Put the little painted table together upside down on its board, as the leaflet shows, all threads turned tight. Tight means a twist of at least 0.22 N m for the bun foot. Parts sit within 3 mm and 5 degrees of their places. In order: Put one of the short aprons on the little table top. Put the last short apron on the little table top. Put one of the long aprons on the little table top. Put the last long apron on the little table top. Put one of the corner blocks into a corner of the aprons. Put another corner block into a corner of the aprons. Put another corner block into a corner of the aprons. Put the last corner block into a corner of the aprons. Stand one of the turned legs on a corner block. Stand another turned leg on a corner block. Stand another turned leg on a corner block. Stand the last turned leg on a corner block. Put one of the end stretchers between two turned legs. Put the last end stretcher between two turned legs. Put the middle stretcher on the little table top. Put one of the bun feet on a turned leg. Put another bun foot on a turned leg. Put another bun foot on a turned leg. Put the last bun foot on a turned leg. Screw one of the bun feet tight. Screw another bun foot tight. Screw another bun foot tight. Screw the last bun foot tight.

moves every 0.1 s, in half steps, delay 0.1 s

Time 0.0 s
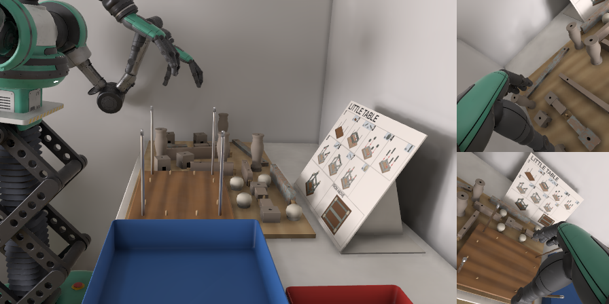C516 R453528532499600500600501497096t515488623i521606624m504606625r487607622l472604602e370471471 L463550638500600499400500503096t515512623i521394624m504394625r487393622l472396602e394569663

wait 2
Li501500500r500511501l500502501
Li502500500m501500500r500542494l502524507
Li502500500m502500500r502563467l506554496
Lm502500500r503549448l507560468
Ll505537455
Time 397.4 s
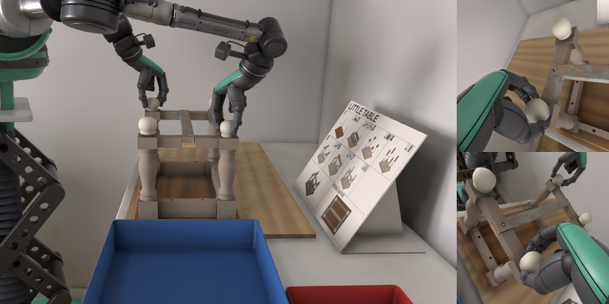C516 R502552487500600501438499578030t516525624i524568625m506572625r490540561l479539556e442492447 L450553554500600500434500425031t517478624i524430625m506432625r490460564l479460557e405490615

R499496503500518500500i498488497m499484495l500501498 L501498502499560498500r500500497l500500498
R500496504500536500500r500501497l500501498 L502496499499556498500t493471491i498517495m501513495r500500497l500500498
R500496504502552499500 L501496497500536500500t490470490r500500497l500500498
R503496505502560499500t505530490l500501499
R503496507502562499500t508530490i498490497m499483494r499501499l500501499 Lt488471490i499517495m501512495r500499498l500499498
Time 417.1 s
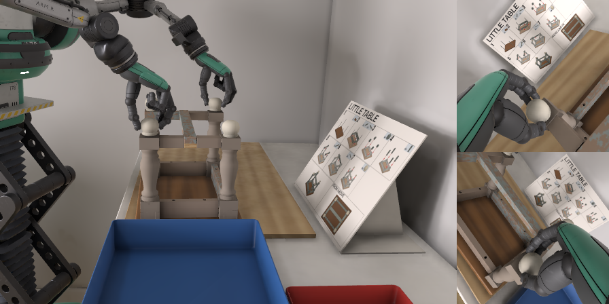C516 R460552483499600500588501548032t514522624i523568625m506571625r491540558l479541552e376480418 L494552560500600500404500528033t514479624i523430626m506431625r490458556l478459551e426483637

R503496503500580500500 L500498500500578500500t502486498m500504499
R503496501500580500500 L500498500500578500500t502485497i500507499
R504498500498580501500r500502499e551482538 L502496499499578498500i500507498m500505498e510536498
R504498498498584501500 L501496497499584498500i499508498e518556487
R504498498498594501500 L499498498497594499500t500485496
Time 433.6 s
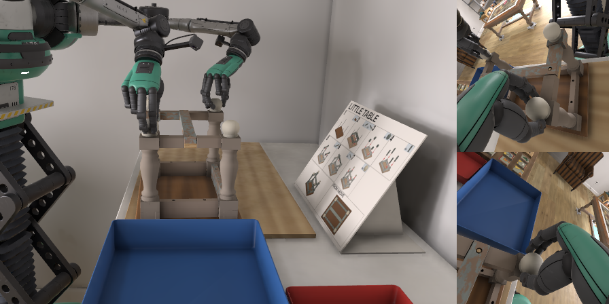C516 R461552481501600500495500400032t515522625i523567625m506570625r490543556l478541551e407478447 L495553559501600499573499568031t515476624i524428626m506431626r490457556l478458551e442498613

Rt502514497i500496499m500494499 L498498501
Rt502511498i500498499m500495499l500501500
Lt500489497m501505498
Rt501509498 Lt500490498i499510498
R500498500500498500500t500504500i500499500m500498500 L498498501500496500500t500496499i500504499m500502499
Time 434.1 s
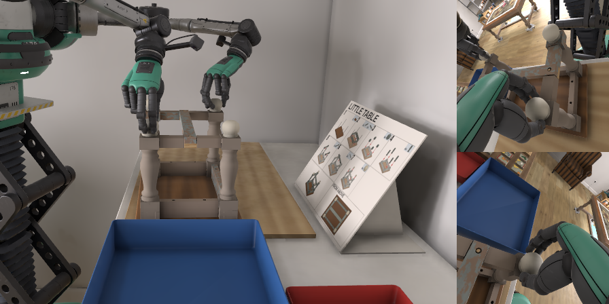C516 R461552482500600500495500400032t515522625i524568625m506571625r490543556l478542551e407479448 L494553559500600500574500568031t515477624i523429626m506431625r490457556l478458551e443499611

R500498500500492500500t500499500i500500501m500501500l500499500 L500498500500490500500t500499500i500499500m499500500
R501498502500456500500t500499500i500501500 L501498502500456500500t500501500i500498500m499499500
R499498503500412500500t500498500i500502500m500502500 L501498502501414502500t500502500i499498500m500498500e462490586
R497498503500388500500t500498500i500503500m500502500 L499496503501388502500t500502500i499498500m500497500
R494498505499382498500t500496500i500505500m500504500e436482428 L499496503500382500500t500504500i500496500m500495500
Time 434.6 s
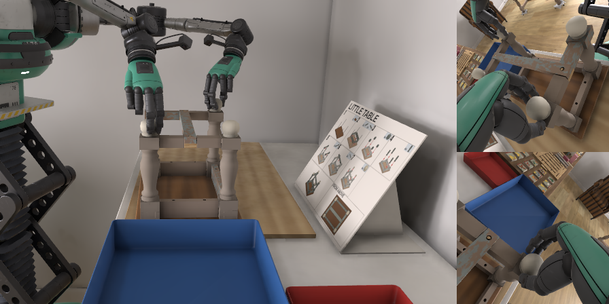C516 R462552482500600500537500407037t515519625i524570625m506573626r490543556l478541551e404477443 L495553559500600501539499592036t514478624i523425626m505429625r490457556l478458551e439498621

R494500505499390498500i500506500r500500503l500500503e432490430 L498498501499388498500i500497499r500500503l500500503
R495498504500400500500t500499500r500497506l501499503e435504435 L497498499497400499500t501502500i500499499m501497500r500502506l501502505
R498498501500408500500i500502500r500499504l501498506 L499500498497408499500i500501500m501499500r500501504l501503504
R498498501501412497500m501500500r500497504 L500500500498414501500r500502505l501502504
R497500499501416497500r500498503l500500503e446516459 L498500501498416501500l501501504
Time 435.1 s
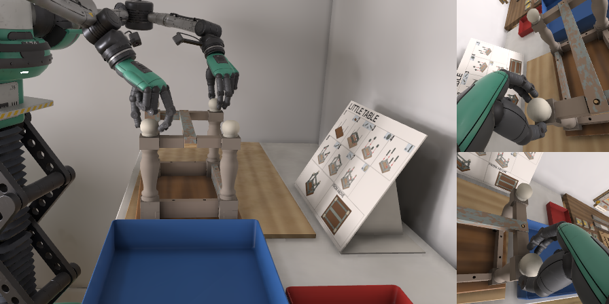C516 R461552483499600499597501475044t515517625i524576626m506576626r490541561l478539556e387476426 L495553559500600501448499586043t515482624i523423625m506424625r490458561l478461556e426494640

R497500499500420500500t500501500r500499503l500500502 L498498501500418500500i500501500r500501503l500500503
R497500499500422500500 L500498500500422500500r500500502
R497500499502426499500r500501502 L503500501500424500500r500500502l500500501
R499500498502428499500l501500501 L501500502500426500500
R501500497501428497500 L500500500500426500500
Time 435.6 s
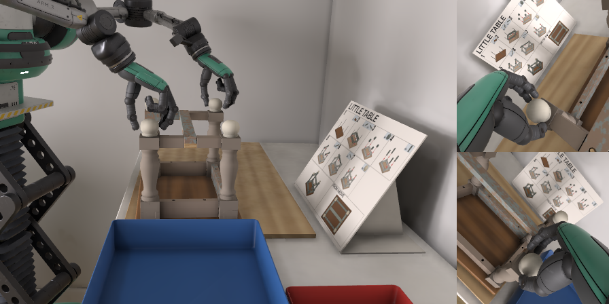C516 R460552483499600500589501545043t515518625i524576626m507576626r490540565l478539559e377480418 L495553560500600500405500531042t515482624i523424626m506424625r490460566l478461560e425491640

R500500496499426498500 L500498500500424500500e534484460
R500500496498424501500 L498500501501424502500
R498500496498414501500 L498500501503414501500
R498502496500404500500 L498502501501404502500
R499502498500394500500e563530537 L499500498501394502500e547498410
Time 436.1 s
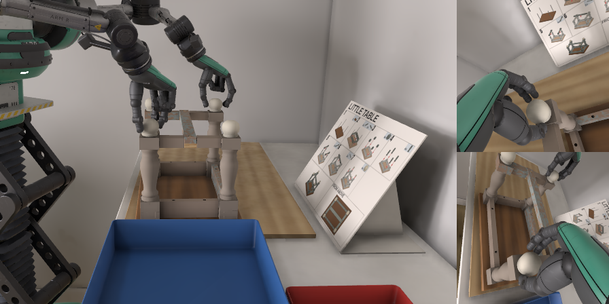C516 R459552482499600499536501593043t515518625i524576626m507576626r490540566l479539560e380489418 L494553560501600499409500459043t515482624i523424626m506424625r490460566l478461560e433489629

R499502498500386500500 L497502499502386504500
R499500498500382500500e583514570 L497502497502382504500e540500400
R499502498498382501500 L495504498500382504500e526474400
R501500497497380499500 L497500497502382504500e516462400
R501500497497380499500 L497496497501382502500e511478409
